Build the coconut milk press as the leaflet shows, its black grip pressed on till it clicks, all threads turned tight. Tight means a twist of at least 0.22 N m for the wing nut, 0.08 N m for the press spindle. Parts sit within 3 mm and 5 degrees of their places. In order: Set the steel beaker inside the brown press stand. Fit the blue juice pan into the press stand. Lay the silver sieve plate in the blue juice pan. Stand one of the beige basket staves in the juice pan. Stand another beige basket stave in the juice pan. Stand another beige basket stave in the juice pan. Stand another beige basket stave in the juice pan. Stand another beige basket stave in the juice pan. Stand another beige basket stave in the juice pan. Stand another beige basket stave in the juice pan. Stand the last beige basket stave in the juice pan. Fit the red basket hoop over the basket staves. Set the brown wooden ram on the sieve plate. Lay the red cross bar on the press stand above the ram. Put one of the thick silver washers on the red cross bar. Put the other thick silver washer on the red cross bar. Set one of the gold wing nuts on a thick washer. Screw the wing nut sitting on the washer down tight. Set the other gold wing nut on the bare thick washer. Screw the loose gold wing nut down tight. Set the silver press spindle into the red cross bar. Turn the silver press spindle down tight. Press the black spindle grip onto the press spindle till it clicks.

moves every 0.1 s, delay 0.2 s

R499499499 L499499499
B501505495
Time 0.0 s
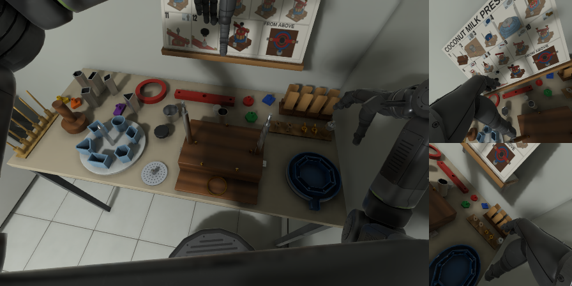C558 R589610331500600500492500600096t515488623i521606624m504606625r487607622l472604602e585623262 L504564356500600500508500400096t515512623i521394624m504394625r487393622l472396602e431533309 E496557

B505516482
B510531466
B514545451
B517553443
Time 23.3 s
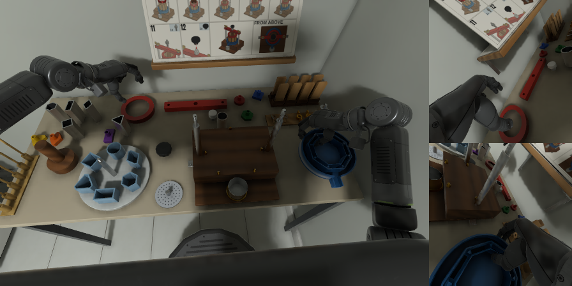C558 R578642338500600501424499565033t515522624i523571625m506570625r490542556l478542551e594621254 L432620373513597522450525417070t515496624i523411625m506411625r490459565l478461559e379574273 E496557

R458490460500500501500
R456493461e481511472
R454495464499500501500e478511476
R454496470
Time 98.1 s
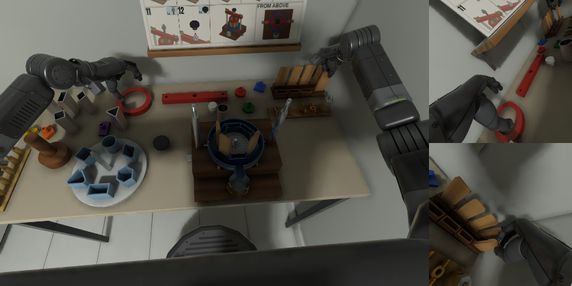C559 R606629399534594503492500600004t515538624i523557626m506557625r490540562l479540556e598589296 L432620370513597522450525417070t515496624i523411625m506411625r490459565l478461559e384587269 E496557

Rr500501497l500501498
R500494499
R500485499
R499473501499499500500r499501498l500501498
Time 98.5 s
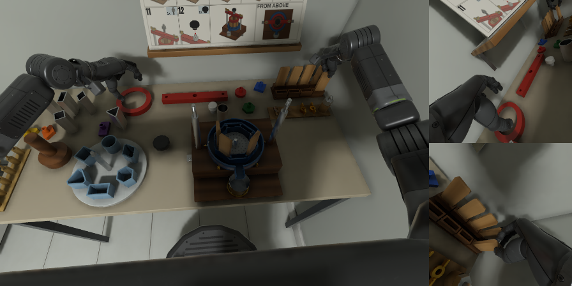C559 R606629399534594503492500600004t515538624i523557626m506556625r490540558l479540553e598589296 L432620370513597522450525417070t515496624i523411625m506411625r490459565l478461559e384587269 E496557

R497463504497498500500
R494454507493494501500
R490447510490490502500r500502499
R486443510489486503500
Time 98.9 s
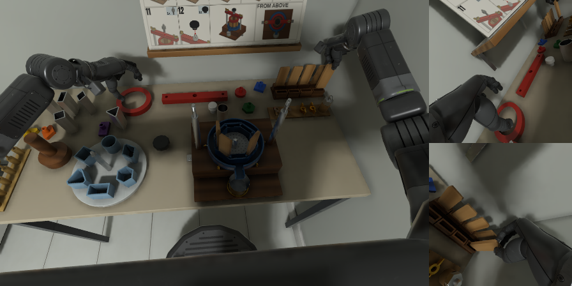C559 R605619400534594501490503599004t515538624i523557626m506556625r490541556l478542551e598586298 L432620370513597522450525417070t515496624i523411625m506411625r490459565l478461559e383587269 E496557

R483444507490483504500
R482450501492482505500
R482455497494481506500
R482460491496481506500
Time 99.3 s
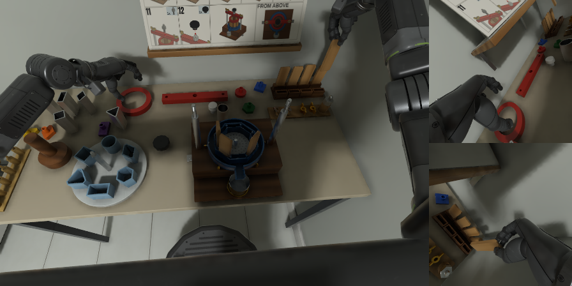C559 R600598403530595494470516594004t515538624i523557626m506556625r490543556l478542551e592569308 L432620370513597522450525417070t515496624i523411625m506411625r490459565l478461559e384587269 E496557

R481465486498480507500
R481471481499480507500
R480475478500481507500
R477480474501481507500
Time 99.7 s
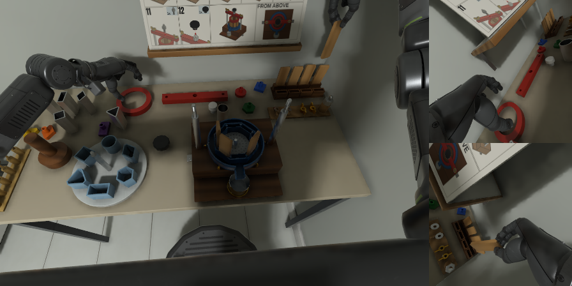C559 R592583400523597497445516582004t515538624i523557626m506556625r490543556l478542551e589558312 L432620370513597522450525417070t515496624i523411625m506411625r490459565l478461559e384587269 E496557

R473485471502481507500
R471490468503481506500e513523489
R468494466503482505500
R467498465503483505500
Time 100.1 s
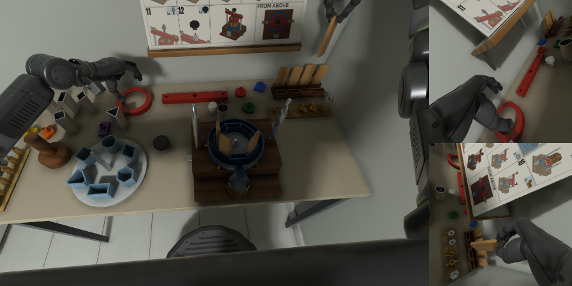C559 R582576390515599504424509564004t515538624i523557626m506556625r490543556l478542551e593562309 L432620370513597522450525417070t515496624i523411625m506411625r490459565l478461559e384587269 E496557

R464502466504484505500
R461506464504485504500
R458509461505485503500
R456511458505485503500
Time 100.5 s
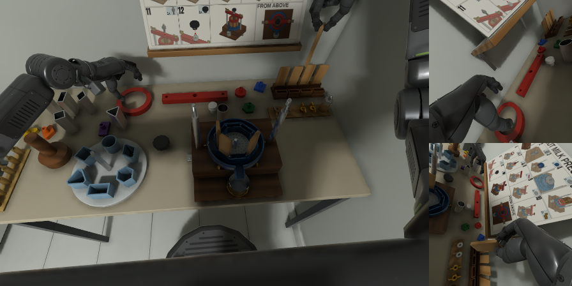C559 R568575378507599513411501545004t515538624i523557626m506556625r490543556l478542551e597572305 L432620370513597522450525417070t515496624i523411625m506411625r490459565l478461559e383587269 E496557

R456512457505485503500e508524483
R456514456505485502500e509521482
R458516455505486501500
R461518453505486501500
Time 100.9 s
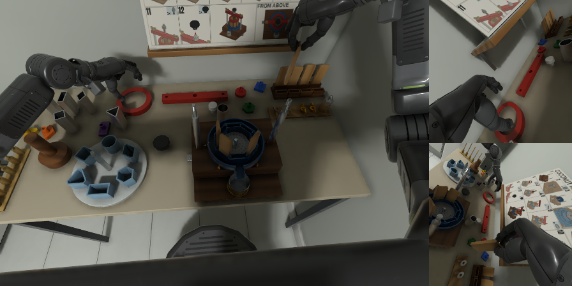C559 R551579362501598521403495526004t515538624i523557626m506556625r490543556l478542551e598584299 L432620370513597522450525417070t515496624i523411625m506411625r490459565l478461559e384587269 E496557

R463520452506486500500
R469522453506486499500
R476526455505487498500
R485528461504489498500
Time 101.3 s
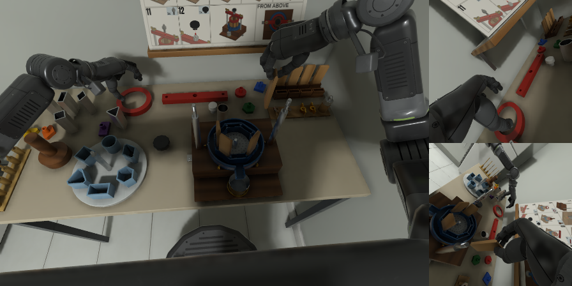C559 R536587345497596529400495506004t515538624i523557626m506556625r490543556l478542551e599593292 L432620371513597522450525417070t515496624i523411625m506411625r490459565l478461559e384587269 E496557

R492530469503490497500
R497528479502493498500
R500523489501496499500
R501514495
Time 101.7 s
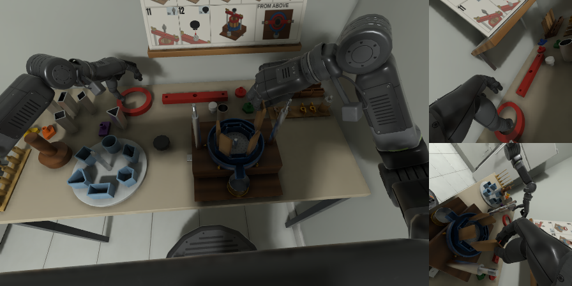C559 R530598331496594534400499491004t515538624i523557626m506556625r490543556l478542551e602600284 L432620371513597522450525417070t515496624i523411625m506411625r490459565l478461559e384587269 E496557

hold
R500501499
hold
hold
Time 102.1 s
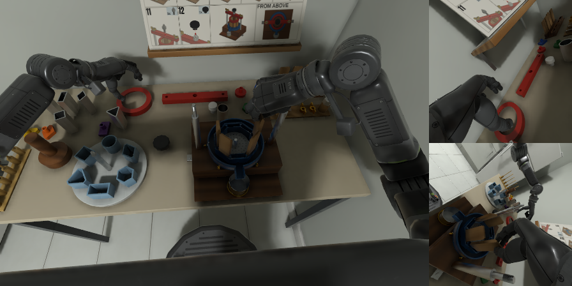C559 R530603329495594534401499489004t515538624i523557626m506556625r490543556l478542551e603603279 L432620371513597522450526417070t515496624i523411625m506411625r490459565l478461559e384588269 E496557

Rt501517493m500492496
hold
R501498500
hold
R501499499
hold
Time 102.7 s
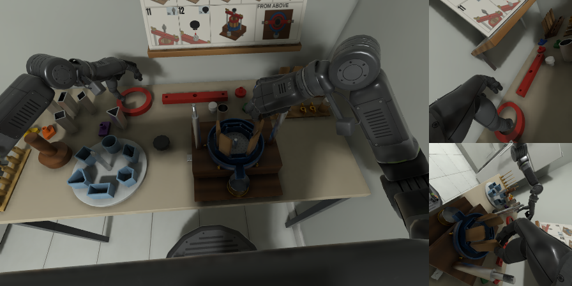C559 R530603329495594534401499489004t515538624i523557625m506556625r490543556l478542551e603603279 L432620371513597522450526417070t515496624i523411625m506411625r490459565l478461559e384587269 E496557

R501499499
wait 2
R500500499500500501500
hold
R500501500500501502500
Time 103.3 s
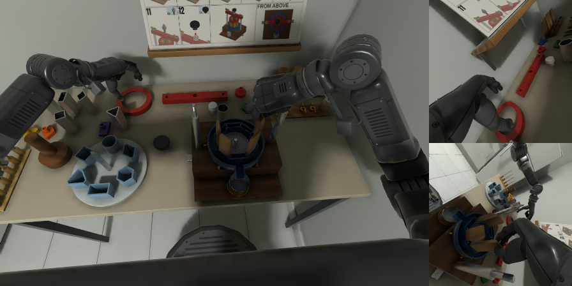C559 R531603329495594534401499489004t515538624i523556625m506556625r490543556l478542551e603603279 L432620371513597522450525417070t515496624i523411625m506411625r490459565l478461559e384587269 E496557

R501501500500501502500
R501501500499501502500
R501502499
R500504499
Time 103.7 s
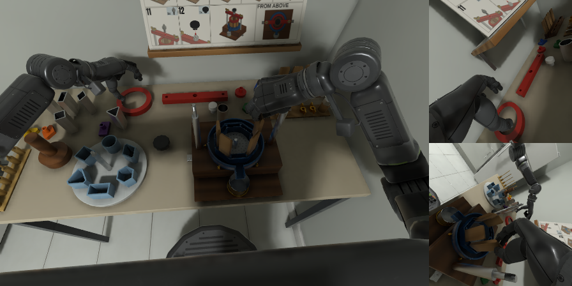C559 R531604330493594534401496490004t515538624i523556625m506556625r490543556l478542551e603604278 L432620371513597522450525417070t515496624i523411625m506411625r490459565l478461559e384587269 E496557

R500505499
R500505499
R500505499
R500505499e498505496
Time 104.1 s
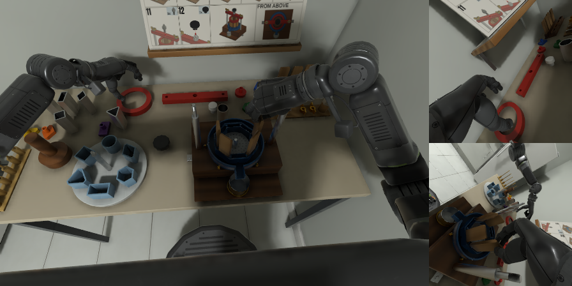C559 R530606330493594533401496490004t515538624i523556625m506556625r490543556l478542551e604604277 L432620371513597522450525417070t515496624i523411625m506411625r490459565l478461559e384587269 E496557

R500505499
R500505499
R501505499
R501505499
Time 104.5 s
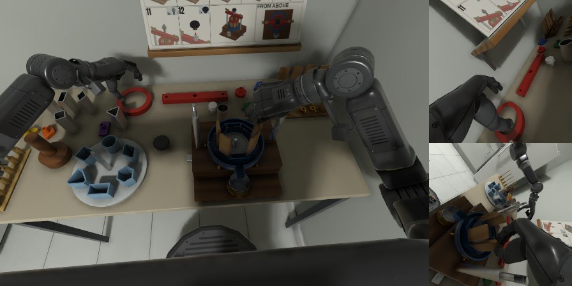C559 R530608330493594533401496490004t515538624i523556625m506556625r490543556l478542551e603606275 L432620371513597522450525417070t515496624i523411625m506411625r490459565l478461559e384587269 E496557

R501505499t501516494i499491496
R500505499
R500505499
R500505499
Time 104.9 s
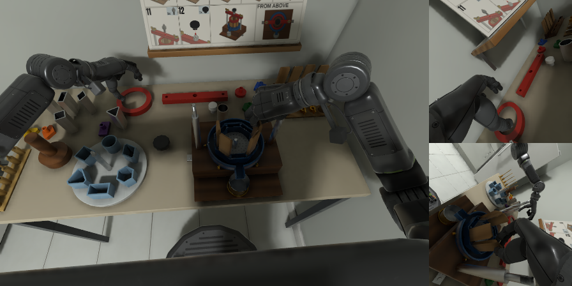C559 R530611330493594533401496490004t515537624i524556625m506556625r490543556l478542551e603607274 L432620371513597522450525417070t515496624i523411625m506411625r490459565l478461559e384587269 E496557

R500504499
hold
R501499499
hold
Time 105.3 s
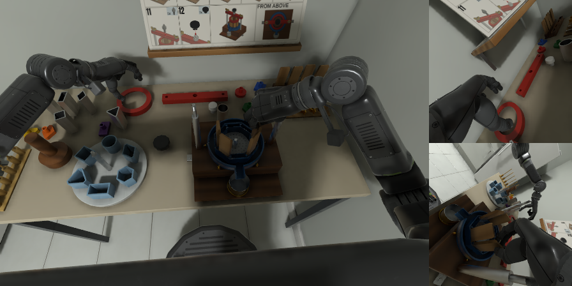C558 R530612330493594534401496490004t515537624i524556625m506556625r490543556l478542551e603607273 L432620371513597522450526417070t515496624i523411625m506411625r490459565l478461559e384587270 E496557

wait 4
Rt501510497i499495499m500495498
Rt500502500i500499500m500499500
Rt500499500i500501500m500501500
Rt500499500i500502500m500502500
Rt500498499i500502499m500502499
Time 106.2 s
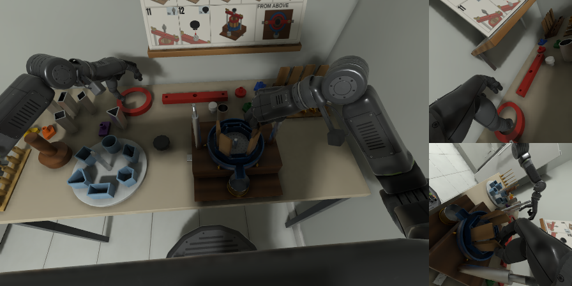C559 R530612329493594533401496490006t515536625i524556625m507557626r490543556l478542551e603607273 L432620371513597522450526417070t515496624i523411625m506411625r490459565l478461559e384587269 E496557

Ri500502500m500502500
R500499500t500498500i500502500
Rm500502500r500499502l500499501
Rr500496503l500499504
